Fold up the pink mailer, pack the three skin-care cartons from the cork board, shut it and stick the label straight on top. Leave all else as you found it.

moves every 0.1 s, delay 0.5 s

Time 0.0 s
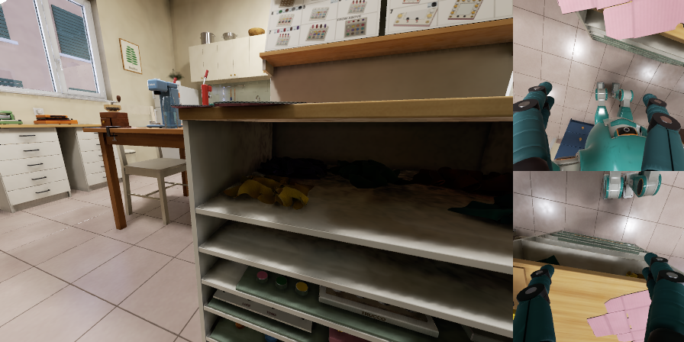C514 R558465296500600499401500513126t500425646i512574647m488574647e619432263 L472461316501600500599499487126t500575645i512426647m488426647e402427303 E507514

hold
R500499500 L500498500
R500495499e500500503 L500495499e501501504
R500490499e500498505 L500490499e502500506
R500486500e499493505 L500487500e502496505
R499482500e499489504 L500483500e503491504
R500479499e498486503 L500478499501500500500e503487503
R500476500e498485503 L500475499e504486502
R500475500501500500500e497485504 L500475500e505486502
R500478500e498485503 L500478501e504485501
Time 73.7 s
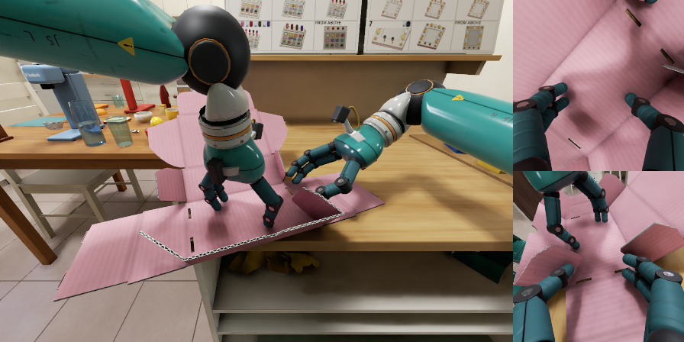C530 R520554326421558483486509599070t500456645i512543647m488542646e583526263 L492559316509598520587502451082t500548646i512448647m488449646e416486285 E500530

R500508500
Rt500501500m500502501
Rm500503501
Ri500500499
R501505500498499499500m500504501
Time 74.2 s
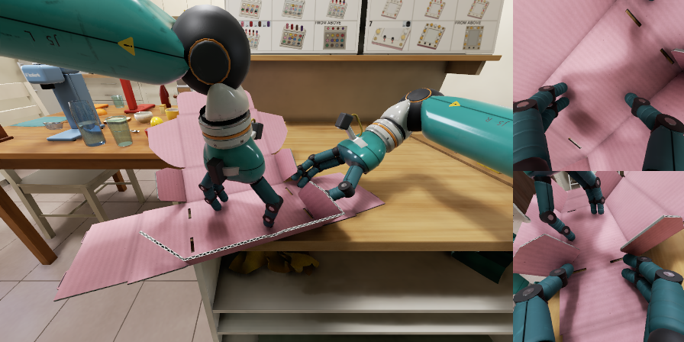C530 R522557328421558484487509599071t500455646i512543647m488541646e583525265 L492559316509598520587502451082t500548646i512448647m488449646e416487285 E500530

R503501501497496499500
R504500502497495499500t500501499
R503505502m500504501
R502508501 L500502498
R501509500 L500486498
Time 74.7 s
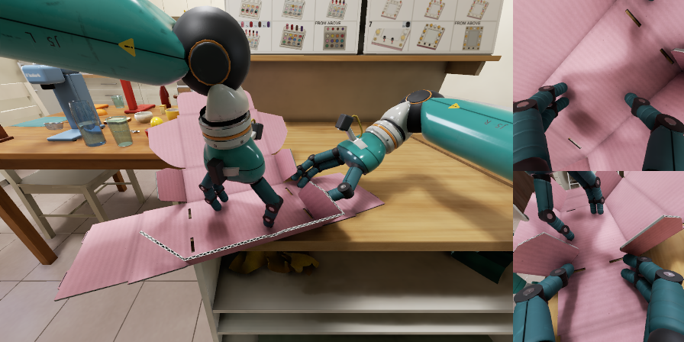C530 R522558328420558485486508599070t500455646i512543647m488541646e582526264 L492559316509597520587502451082t500547646i512448647m488449646e416487285 E500530

Rm500505501 L500465500501501500500t500508500i500496500m500496500
Ri500500501m500506501 L500447502502502498500t500524496i500478497m500478497
Rm500507501 L491446499504505494500t500541486i500463490m500463490
Rt500499501 L476454493507510487500t500541482i500460485m500459485
R501508499m500508500 L460469488509513482500t500528484i500472486
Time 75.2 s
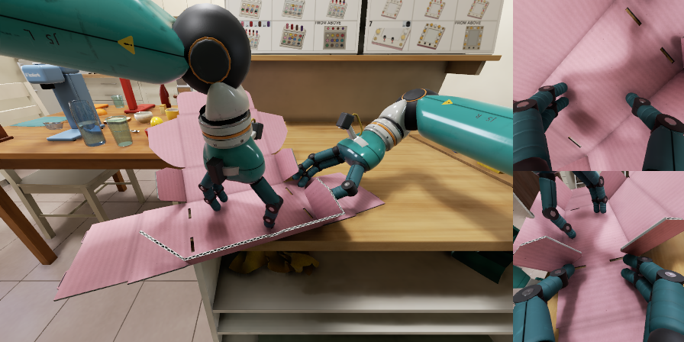C530 R523557329421558480481508598068t500456645i512543646m488541646e581523267 L491559315508598520587502451086t500551646i512448647m488448646e416486285 E500530

L448485484511514481500t500514490i500482489m500482489
Ri500501500m500509500 L443496482513513482500t500509493e421495429
L442500481514512482500i500495496e431488419
Rm500510501 L449504483513511484500
L464511487510508487500t500501499
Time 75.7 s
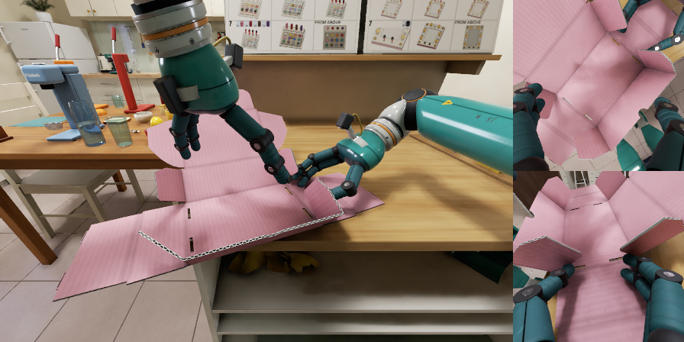C530 R523557329421558480481508598068t500456645i512543647m488540647e581523267 L485533313524593527581496442126t500592634i512411637m488410637e403474282 E500530

Rm500510501 L476514491508506490500
Rt500500499 L481516492507505492500
Rm500511500 L482518493507505492500
L489521495507504493500e495515486
L496524497507503494500e495530487
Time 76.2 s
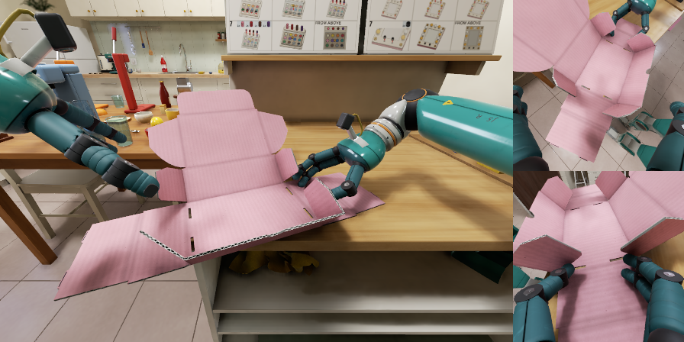C530 R523557329421558480481508598069t500456646i512543647m488541646e581523267 L457531304557573538564490424126t500602626i512399629m488398629e365470246 E500530

Rm500512500 L501525497507503494500
L501525498507503494500
Rt500500501 L500525498506503494500
L504526499504502496500
Rm500513501 L509525502
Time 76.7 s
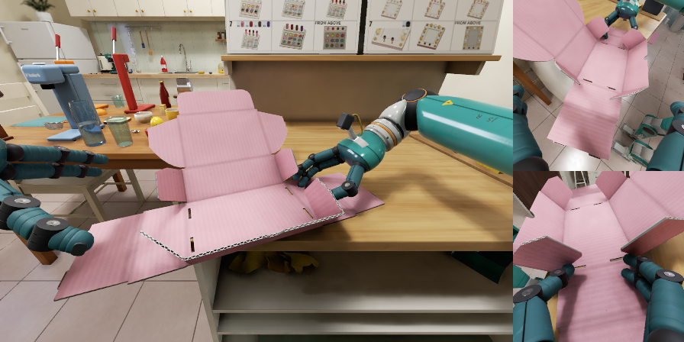C530 R523558328421558480481508598069t500456645i512543647m488542647e581523267 L449540300570558542556492417126t500602626i512399630m488398629e359471232 E500530

Rm500513500 L508516503
hold
hold
Rm500514500
hold
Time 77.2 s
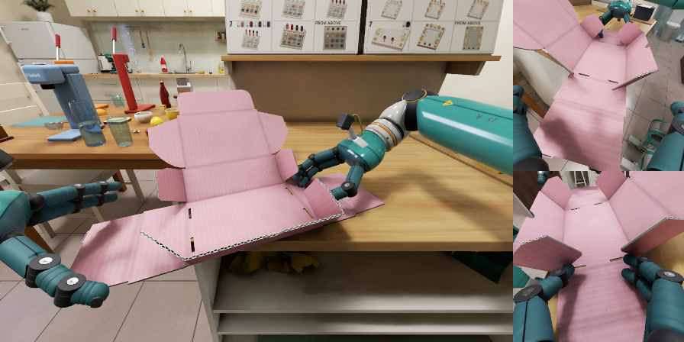C530 R523558328421558480481508598070t500456646i512543647m488542646e581523267 L451553299577547543551495414126t500602626i512399630m488398629e359494223 E500530

Rm500514500
Rt500500499 L500502500
Rm500515500
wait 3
L510502504500500499500
Rm500516500 L519502507501500497500
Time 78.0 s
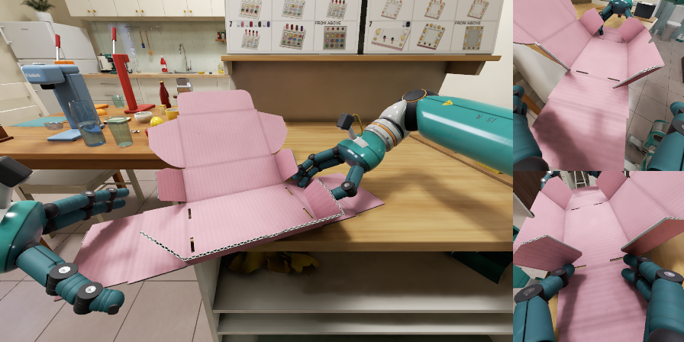C530 R523558328421558480481508598069t500456646i512543647m488542647e581523267 L452556300577547544551495414126t500602626i512399630m488398629e361498224 E500530

Rt500499501 L522502509501500497500
L521503509501500497500
L522502509501500497500
L522502508501500497500
Rm500516500 L521502509501499497500
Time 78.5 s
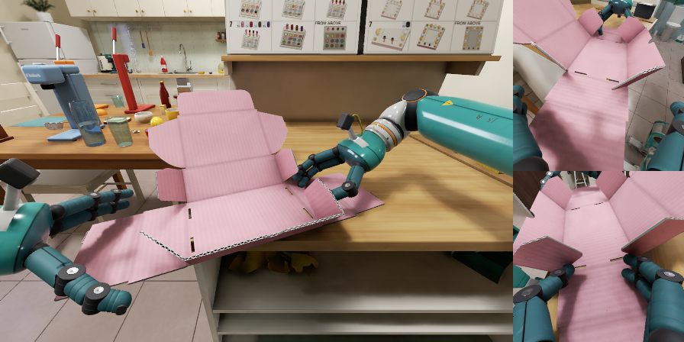C530 R523558328421558480481508598069t500456645i512543647m488542647e581523267 L455557300577546544551495414126t500602626i512399630m488398629e361499226 E500530

L520503509501499497500
Rm500517500 L511504514500500496500e510522501
L500505518499500496500e510533487
Rt500500499m500517499 L493505520498500497500e511531486
L493504521499500497500e511523493
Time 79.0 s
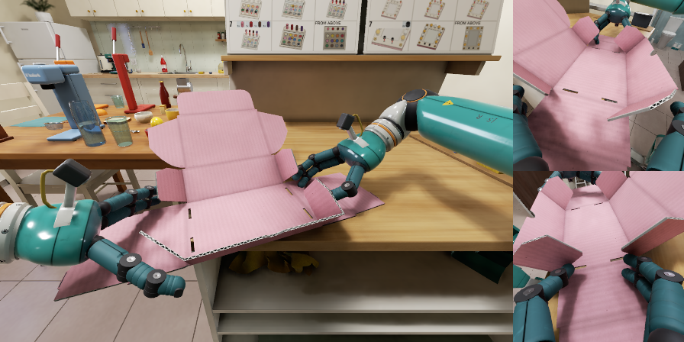C530 R523558328421558480481508598070t500456646i512543647m488542647e581523267 L465557304580541544551494414126t500602626i512399630m488398629e366504235 E500530

L499503515499503498500e511516500
Rm500508500 L505502508499506499500
Rm500507500 L508500506500507500500t500499501
Rt500500501m500505501 L508501504500507500500t500495504i500505503m500505503
Rm500504501 L506500502500504501500t500487511i500513508m500513508
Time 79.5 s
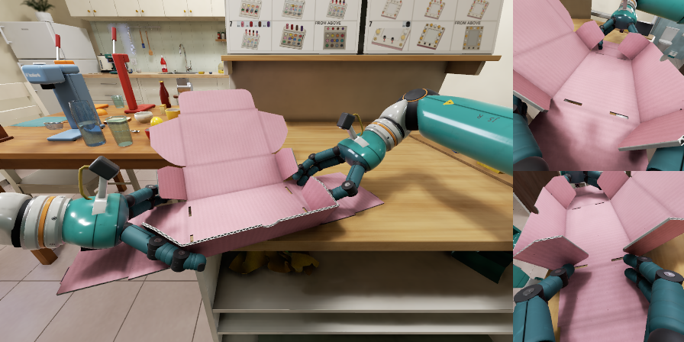C530 R524557329421558480481508598073t500456645i512543647m488548647e581523267 L469559313582535544551490414126t500603625i512399630m488398629e372515235 E500530

Rm500503501 L505499500i500501500
Rm500501501 L504498498501501501500t500497503i500498499m500512508
Rt500499500i500500499m500500501 L504498498t500504496m500510507
Rm500498501 L504498498501500502500m500513509
Rt500499500m500497501 L503497498501500502500m500514508
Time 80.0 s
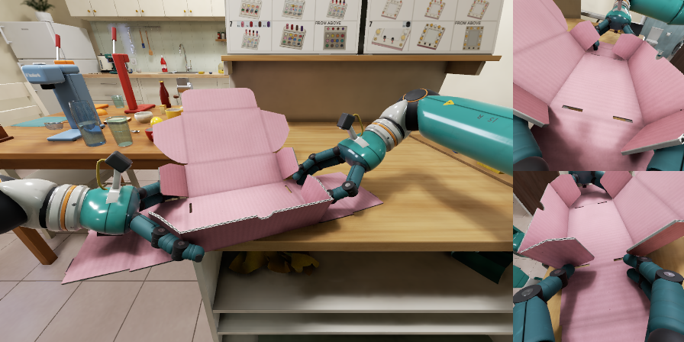C530 R524558329421558481481507598073t500456645i512543647m488550646e581523267 L471559316587534535541488409126t500602626i512400630m488400631e377521236 E500530

Rm500496501 L502497496501501501500m500509504
Rm500495501 L502498496501501501500t500491506i500505504m500508503
Rm500495501 L503498496501501501500t500482511i500512508m500515505
Ri500500501m500494501 L503498496501501501500t500475514i500517511m500522507
Rm500493501 L502498497501501501500t500481511m500523507
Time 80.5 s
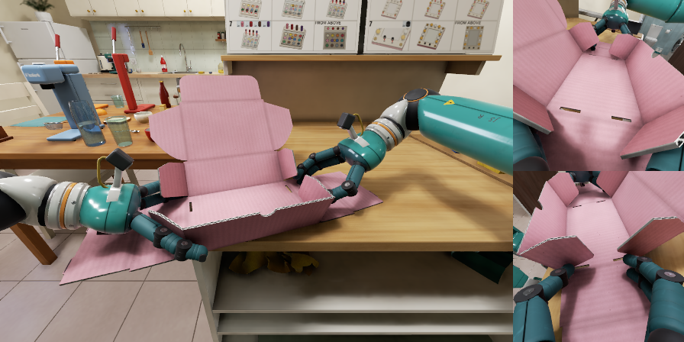C530 R524558329421558481482507598073t500456646i512542646m488549646e581523266 L472558314587536535540490409126t500600628i512399629m488415641e376520237 E500530

L503497497t500482510i500516508m500527508
Rm500493501 L504497496501502501500t500481509i500515505m500530508
Rm500493501 L504498496t500480509m500532507
Rm500492501 L504498496501501501500i500505502m500534507
L504497497502501501500t500479509i500515506m500537504
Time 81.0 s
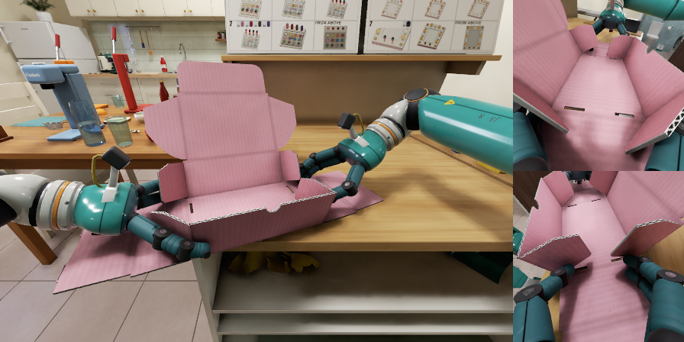C530 R524558329421558481482507598072t500456646i512543646m488547646e582523266 L472557312586536535540492409126t500586636i512410637m488425645e375518237 E500530

Rm500492501 L503498498t500478509i500514506m500539504
Li500515505m500541503
Rt500499499m500492500 Li500511503m500539503
Rm500492500
L503500500501501501500t500476508i500510503
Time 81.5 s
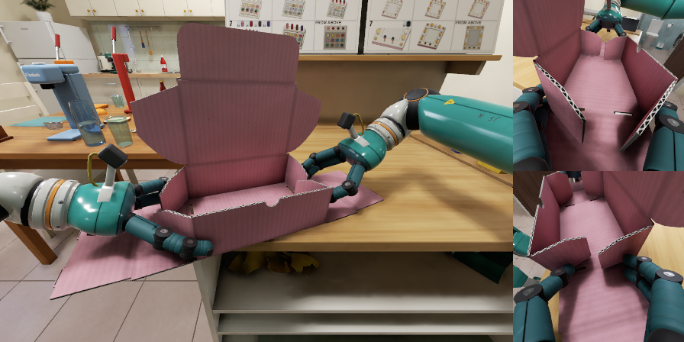C530 R524558329421558481482507598071t500456646i512543647m488545647e581523267 L472556311586537534539494408126t500581641i512426644m488427646e373515237 E500530

Rt500499500m500492500
Lt500478508i500511503
hold
R499506495t500496501i500503500m500494501 Lt500479508
R499498496
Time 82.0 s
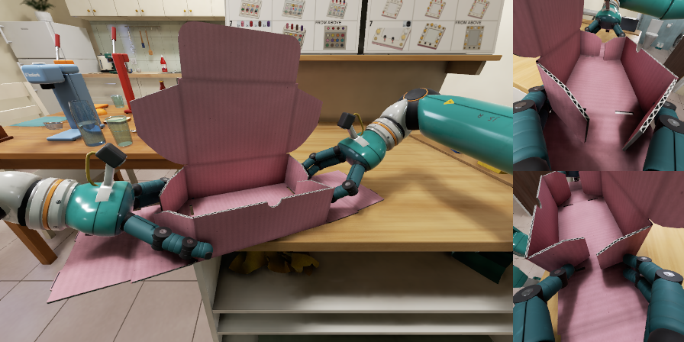C530 R524558329421559481482507598071t500456645i512543647m488544647e581523267 L472555310586537534539494408126t500584640i512431646m488430646e373515237 E500530

R502489498m500495501
R518479507t500496500 Lt500479509i500509503m500535504
R533476511498501500500t500503500i500496500m500493500
R528477499498505498500t500512500i500488500m500488499 L501502500500502500500t500480509i500507503m500534504
R514474482497509496500m500494499 L501503500500504500500t500479509
R507469470497513495500t500512500i500488500m500494500 L501502500500506501500t500477509i500509502m500534503
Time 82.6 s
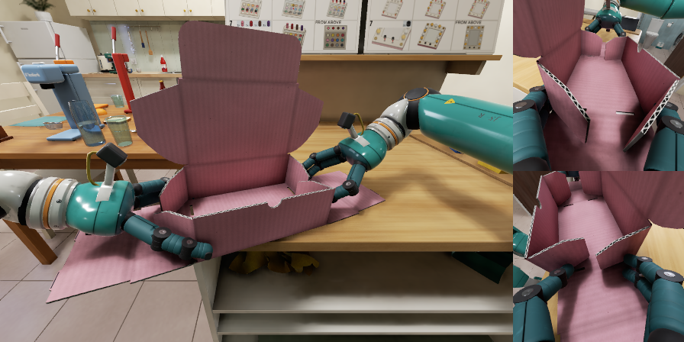C530 R524557329422559480482508598071t500455645i512544647m488541647e582523266 L473555310586538534539494408126t500585639i512432647m488431646e373515237 E500530

R506463465496515496500t500503499i500497499m500496499 L501502500500507501500i500510502m500535503
R506462462496516496500t500514497i500490498m500487498 L502502501500508500500m500536503
R504461462496516497500t500505500i500496500m500499500 L502502501500509500500i500510503
R491464467496516498500t500510498i500492499m500494499 L503501501500510500500
R476469476496516499500t500499501i500500501m500505501 L503501502500509500500
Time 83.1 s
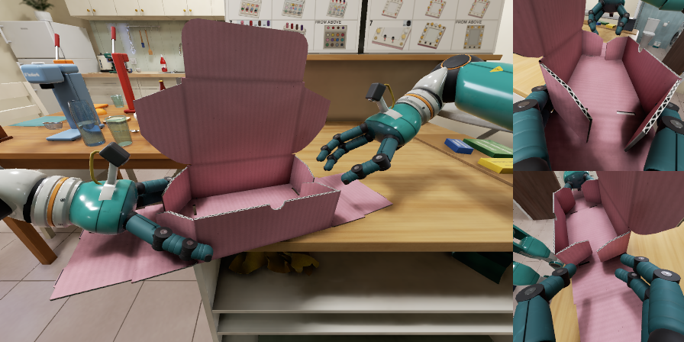C530 R534546329422560482487511598060t500459646i512539647m488532647e591520264 L473555310587537532537494407126t500587639i512433648m488432646e374516237 E500530

R460479488496517499500 L503502502500509500500
R449489498496517500500e480505517 L503502502500509501500
R444495503497517501500i500501500e471508521 L504502502500509501500i500511503m500537503
R445495504497517501500e467507522 L503503501500508501500
R445494503498516502500e463505523 L503501501500507500500
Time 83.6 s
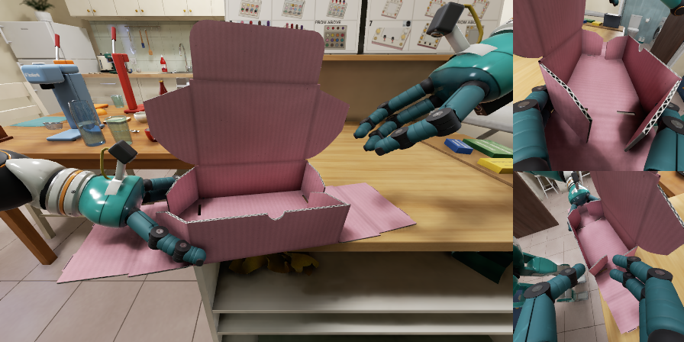C530 R535525309425566503519518596036t500473645i512528646m488524646e606522249 L474556311591537518521495402126t500587639i512433648m488432646e378519241 E500530

R444495503498515502500e459504522 L502501500500505500500
R444496504499510502500e456500523 L501503500500503502500
R446494504e458495522 L500503500500501505500
R456497503e465495517 L500504500499500506500t500476510i500512503m500537503
R468497502e473495511 L501502500500500505500
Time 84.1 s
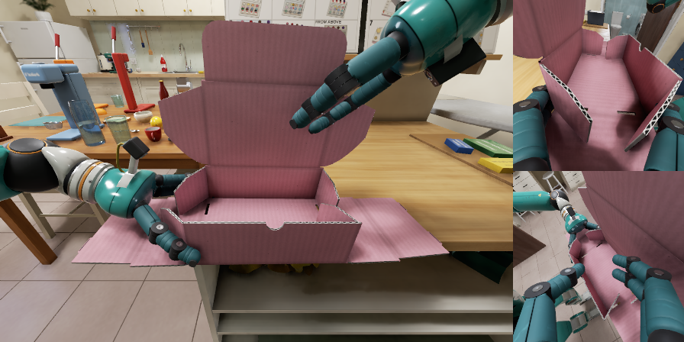C530 R510518307430568521548523584039t500471645i512528647m488528647e596524257 L476556311593538503505495400126t500587638i512433648m488433647e383520247 E500530

R484499501500500500500 L500503500
R495500500
L500501500
L500500500500500501500
R500500501
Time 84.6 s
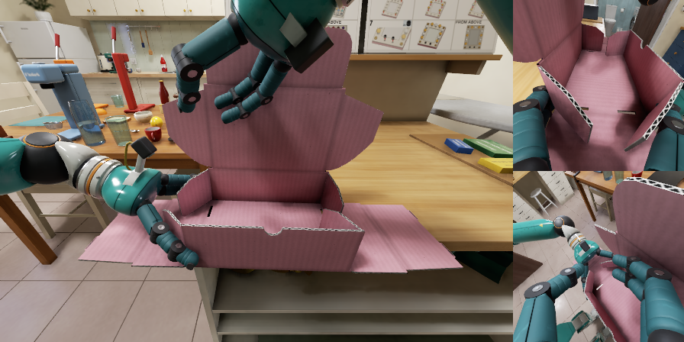C530 R481515310432567530559526576039t500471645i512528647m488528647e574523269 L477557311591542498500495400126t500587638i512434648m488433647e384518251 E500530

R500498507500501500500
R499495513500502499500
R500495520
R500496525
R501499527
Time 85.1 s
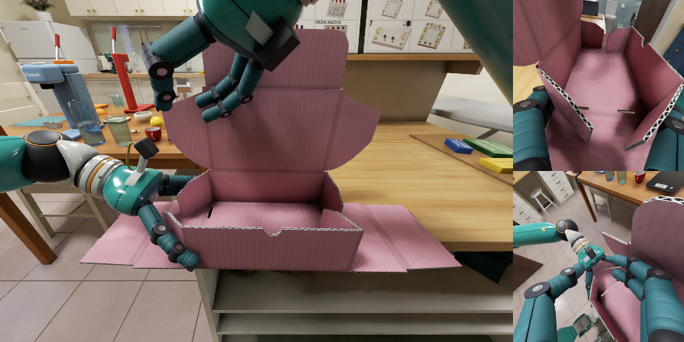C530 R477515310432567530559526576039t500471645i512528647m488528647e571522270 L477558311590544498500495400126t500588638i512434648m488433647e384518251 E500530

R501501527 Lt500476510i500514503
R501504525e495497503
R500505520
R500501499 Li500517504m500534503
R502496476t500501500i500500501m500498500
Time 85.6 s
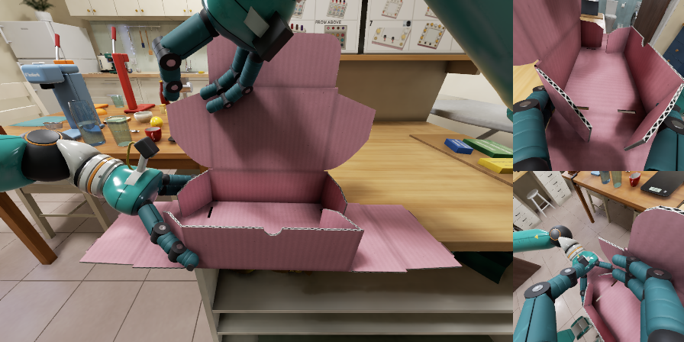C530 R477513318433567531561526575039t500471645i512527646m488528647e569519273 L477558311590544498500495400126t500588638i512433648m488433647e384518251 E500530

R515498470502497501500t500503500i500498500m500497500
R532504477503493501500t500508498i500494499m500494499
R547508479503490502500t500501500i500501500m500499500e542516474 Li500514503m500535502
R556510477504488503500m500501500e548517466
R559512478504488503500e550514461 Li500511502
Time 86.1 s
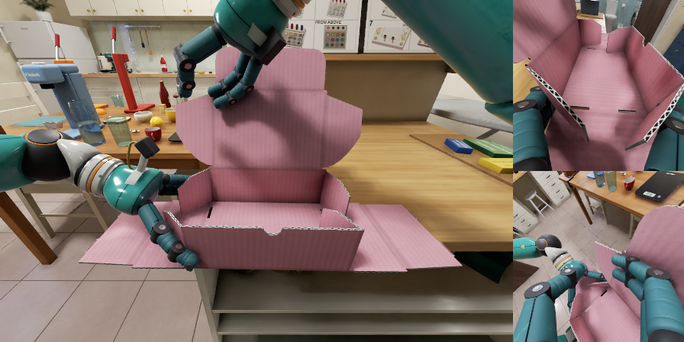C530 R477514327433567531561526575039t500471645i512527646m488528647e568516275 L477558311590544498500494400126t500589637i512432647m488434647e384518251 E500530

R561513481505488503500e548511458
R562514487505488503500e542508457
R563517492505488503500e536506457
R559524495506488504500e526506460
R553534497506488504500e517509463
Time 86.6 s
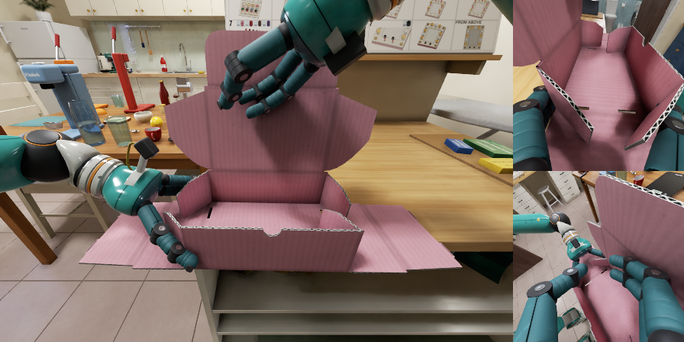C530 R495515314427563526550522584032t500475645i512524646m488524646e586524264 L477558311590544498500495400126t500588638i512435648m488434647e384518251 E500530

R540546499506489504500
R527553501507490504500
R516550502506492504500
R509538501504494503500
R505521500502496501500
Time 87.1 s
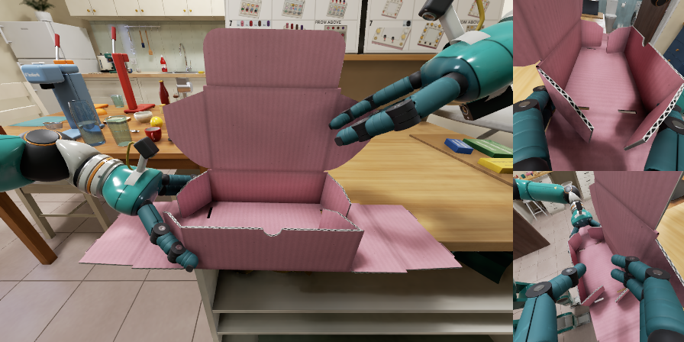C530 R527524307419556516530515594036t500474645i512526647m488526646e606528241 L477558311590544498500495400126t500588638i512435648m488434647e384518251 E500530

hold
hold
hold
hold
R494502500
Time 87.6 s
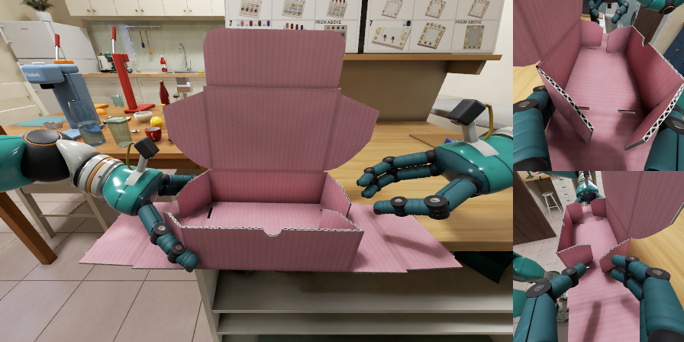C530 R541548307413548508513507599036t500474645i512526647m488526646e606535230 L477558311590544498500495400126t500588638i512435648m488434647e384518251 E500530

R488505500
R486506500
R487505500
R487503500
R487501500
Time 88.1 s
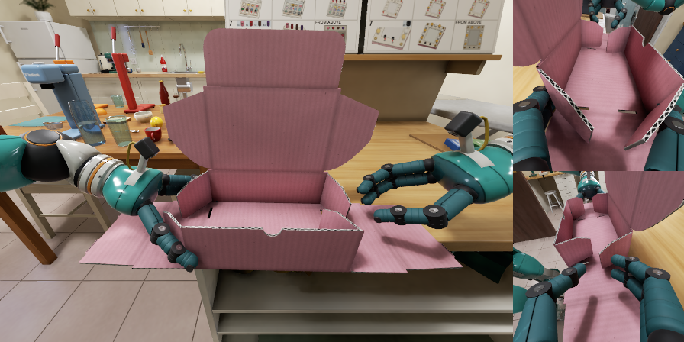C530 R542549307413548507512506599036t500474645i512526647m488526646e605535230 L477558311590544498500495400126t500588638i512435648m488434647e384518251 E500530

R490500500
R493500500
R496500500 L501500500
R500500500500500500500
R514496500e503499497
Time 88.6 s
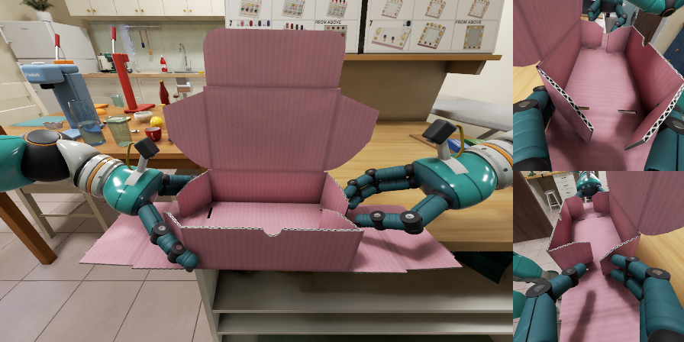C530 R535552307413548507512506599035t500474645i512526646m488526646e603537231 L477558311590544498500495400126t500588638i512435648m488434647e384518251 E500530

R526491499t500503500i500496500m500496500
R524491495t500511500i500488500m500489500
R516493492m500489500
R513494489i500492500m500492500
R514492488t500506498i500495498m500495498
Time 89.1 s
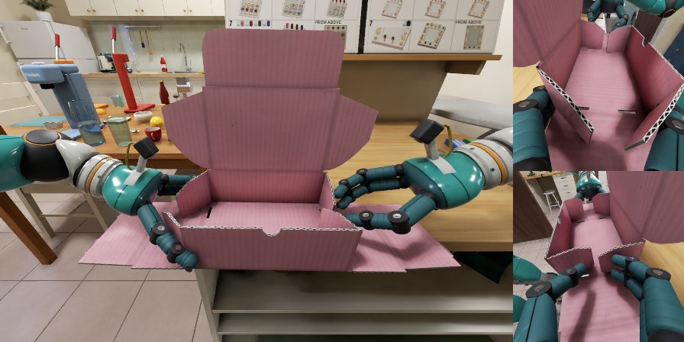C530 R532552307413548508512506599036t500474645i512526646m488526646e602537232 L477558311590544498500495400126t500588638i512435648m488434647e384518251 E500530

R514492487t500502500i500497500m500497500
R514492487t500505499i500495499m500496499
R515492487t500513494i500489496m500489496
R515492486t500501500i500499500m500499500
R515493486t500507497i500494498m500494498
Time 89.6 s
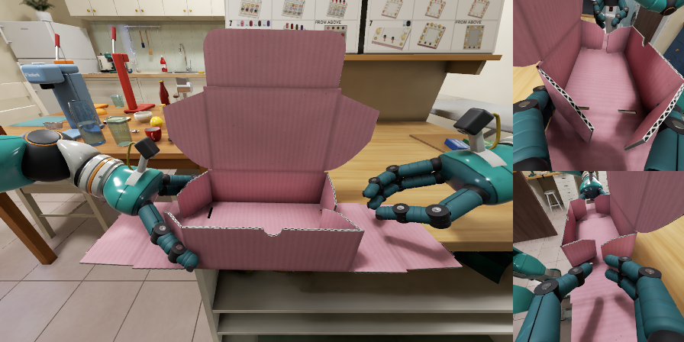C530 R543548304413549508512506599016t500483645i512516647m488516646e607535228 L477558311590544498500495400126t500588638i512435648m488434647e384518251 E500530

R515494486t500492504i500505503m500506503
R514497486t500502500i500498500m500499500
R514501486499502501500t500494503i500504502m500504502
R513506485495510502500
R511511485489519504500
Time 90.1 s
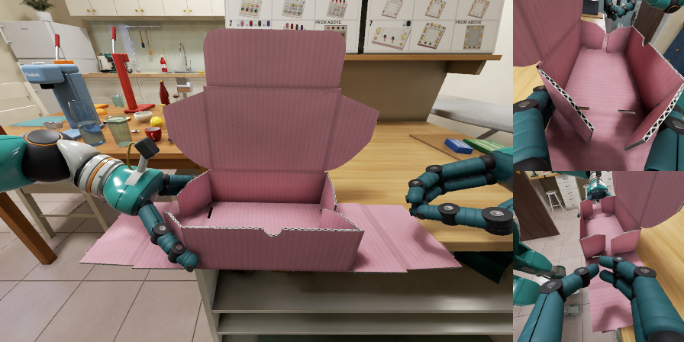C530 R550544298413549508512506599000t500493642i512508644m488508644e612533221 L477558311590544498500495400126t500588638i512435648m488434647e384518251 E500530

R509515486485525508500
R507518488483528511500
R505520489482528514500
R504520490483528517500e472514455
R504520491484526520500
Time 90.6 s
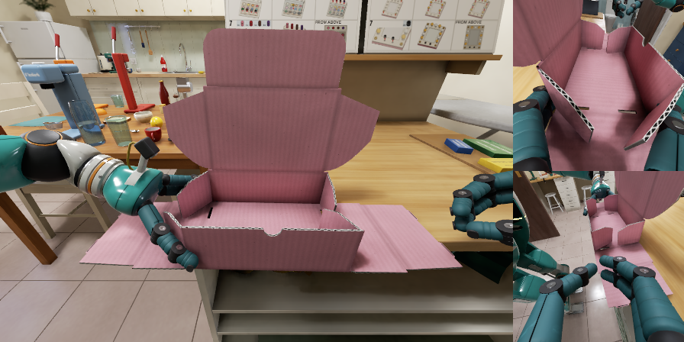C530 R558543289413548512519509598005t500489645i512510646m488511646e615532210 L477558311590544498500495400126t500588638i512435648m488434647e384518251 E500530

R503521491484524523500
R503523493484522526500
R502522495486520527500
R501523497487518529500
R499523499487515531500
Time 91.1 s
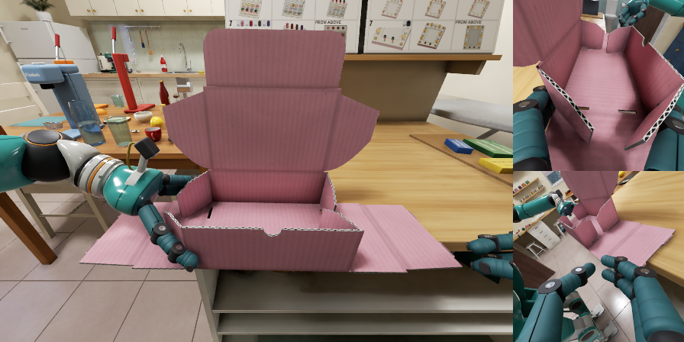C530 R562552283417537541555545570008t500487645i512512646m488512646e607537185 L477558311590544498500495400126t500588638i512435648m488434647e384518251 E500530

R498523501488512534500
R497521504490510534500
R498517504492507528500
R498512503495504520500
R499507501498501511500
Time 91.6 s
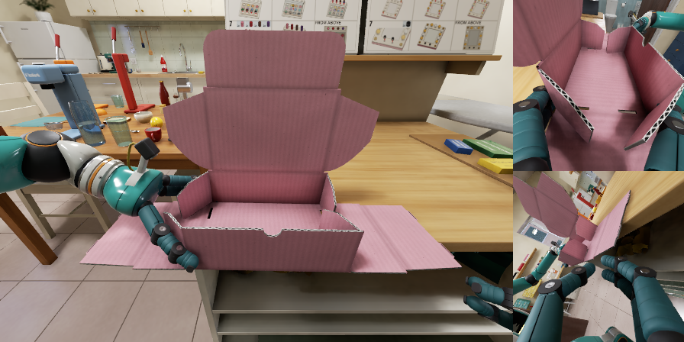C530 R564562281425516564546582534008t500487645i512512646m488512646e588544171 L477558311590544498500495400126t500588638i512435648m488434647e384518251 E500530

R500502501499500503500
hold
hold
R499500506
R498500513
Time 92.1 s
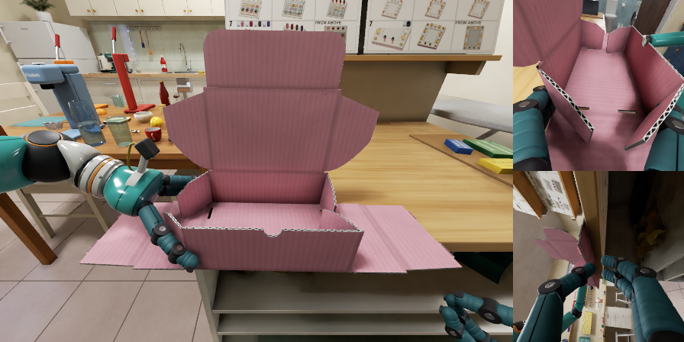C530 R563573282437487577494599512008t500487645i512512646m488512646e574550174 L477558311590544498500495400126t500588638i512435648m488434647e384518251 E500530

R497500517
R498501517
R498500517
R498498515
R500489509499499499500
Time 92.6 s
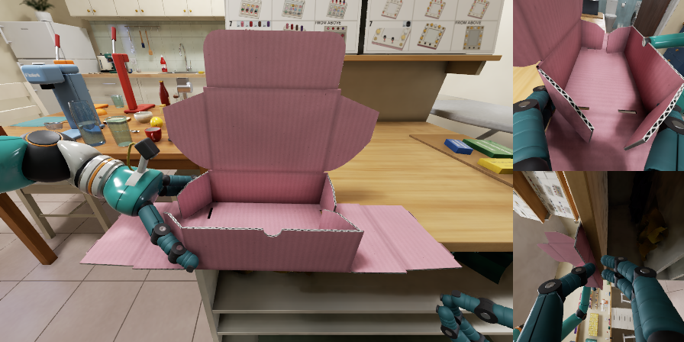C530 R563573283438486577491599511008t500487645i512512646m488512646e574550175 L477558311590544498500495400126t500588638i512435648m488434647e384518251 E500530

R502479503498498498500
R501473500496496496500
R498471501493494494500
R494471503491491492500
R491471505491488491500
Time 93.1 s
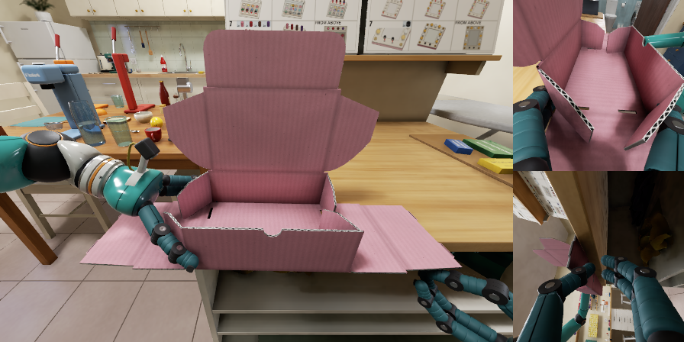C530 R562573292438486577491599511008t500487645i512512646m488512646e575552182 L477558311590544498500495400126t500588638i512435648m488434647e384518251 E500530

R488472508491484489500e549480523
R485474511491482488500 Lt500476510i500510503m500534502
R483477513491481487500t500500501
R481479514492481487500 Lt500483508i500508502m500525503
R480484514494482488500 Lt500495503i500503501m500508502
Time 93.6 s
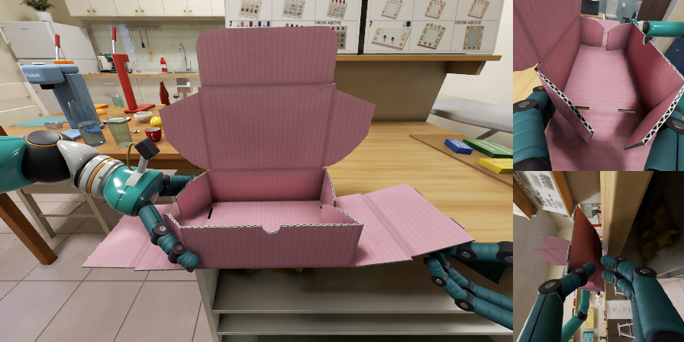C530 R561561293431497573498600502008t500487645i512512646m488512646e589547180 L477558311590544498500495400126t500588638i512435648m488434647e384518251 E500530

R480487514496483489500 Lt500501500i500499500m500499500
R480491513497485490500
R480493511497487492500
R481495508498491495500t500498500
R482496505500495498500 Li500502501
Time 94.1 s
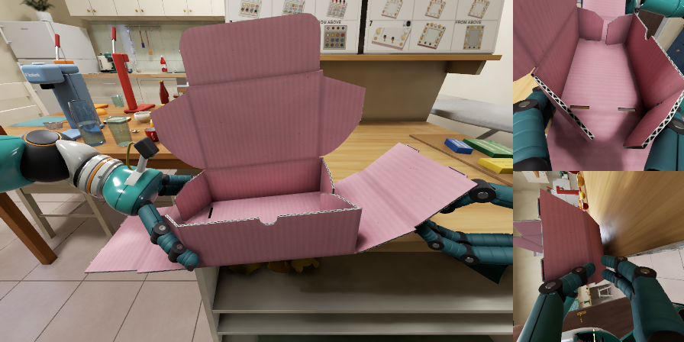C530 R552547298414527543524596488008t500487646i512512646m488512646e613534199 L477558311590544498501495400126t500588638i512434648m488434647e384518251 E500530

R484498503500497500500 Lt500497502i500503501
R487499502500498500500 Lt500483510i500501500m500501500
R493500501500499500500 Lt500480511i500504501m500503501
Lt500478511i500508502m500507502
Lt500481509i500514504m500512503
